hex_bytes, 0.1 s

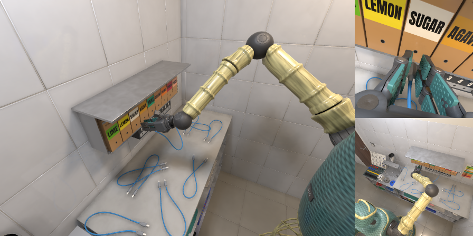R -178 539 711, -83 40 40, 43 -1 90, 16. Base. Camera 919, -1 57 82, 100 2 0

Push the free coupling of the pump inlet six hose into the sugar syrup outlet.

8037FC809800800800FFF800800800
